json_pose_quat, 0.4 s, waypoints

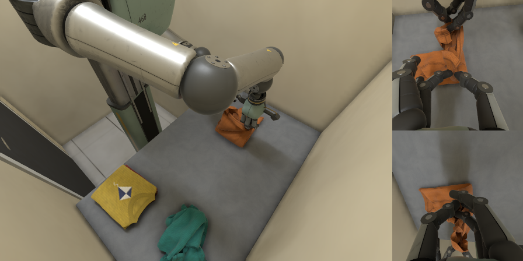R 501 43 162, 10 9 -99, -25 -96 -11, 0, tips 0 -4 144, 23 -6 144, 0 13 148, -23 -3 144. L 367 77 161, 61 -26 -75, -43 -90 -5, 1, tips 0 2 143, 23 -77 145, 0 -16 145, -23 -77 145. Base. Camera 510 -474 785, -26 51 -82, 90 44 -2
{"right": {"position": [0.501, 0.043, 0.162], "rotation": [0.051, -0.989, 0.131, -0.042], "gripper": 0.000, "thumb": [0.000, -0.004, 0.144], "index": [0.023, -0.006, 0.144], "middle": [0.000, 0.013, 0.148], "ring": [-0.023, -0.003, 0.144]}, "left": {"position": [0.367, 0.077, 0.161], "rotation": [0.058, 0.910, -0.215, 0.349], "gripper": 0.001, "thumb": [0.000, 0.002, 0.143], "index": [0.023, -0.077, 0.145], "middle": [0.000, -0.016, 0.145], "ring": [-0.023, -0.077, 0.145]}, "base": [0.000, 0.000, 0.000]}

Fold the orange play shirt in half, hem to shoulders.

{"right": {"position": [0.512, 0.085, 0.136], "rotation": [0.069, -0.987, 0.130, -0.062], "thumb": [0.000, 0.004, 0.139], "middle": [0.000, 0.003, 0.144]}, "left": {"position": [0.380, 0.119, 0.134], "rotation": [0.060, 0.917, -0.208, 0.335], "gripper": 0.000, "thumb": [0.000, -0.008, 0.138], "index": [0.023, -0.078, 0.145], "middle": [0.000, -0.002, 0.139]}, "base": [0.000, 0.000, 0.001]}
